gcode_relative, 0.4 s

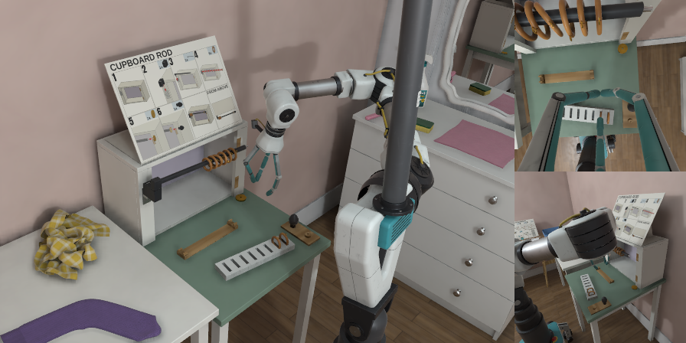R 518 -187 206, 25 0 -97, -63 -76 -16, 37, tips 0 -6 199, 6 4 200, -53 30 200. Base. Camera -282 939 1133, 49 -68 -54, -79 -61 7

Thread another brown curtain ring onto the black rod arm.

G91 G1 X-54.4 Y13.6 Z-68.0 A0.2 B7.4 C-2.5 S36.7
